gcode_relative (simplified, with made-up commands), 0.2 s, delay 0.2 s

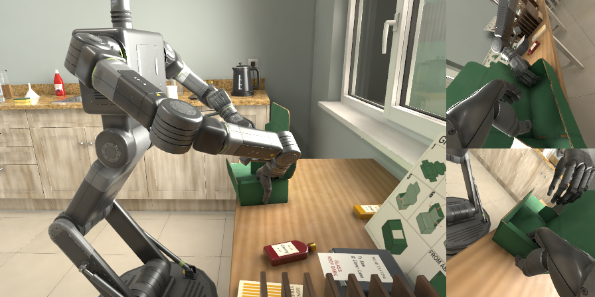R 454 -77 780, 0 0 -100, -40 92 0, 13, tips 16 43 121, 21 71 125, 4 71 125, -12 69 121, -27 87 110. L 375 88 883, 35 3 -94, -56 81 -18, 51, tips 15 -14 124, 21 -80 126, 4 -79 126, -12 -80 121, -28 -82 109. Base. Camera 524 -955 1216, -21 93 -29, 98 21 -3

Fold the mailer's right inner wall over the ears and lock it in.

T1 G91 G1 X0.0 Y0.0 Z0.0 A0.0 B0.0 C0.0 S0.3
T2 G91 G1 X-1.5 Y-12.4 Z2.6 A-3.3 B1.4 C7.5 S51.1
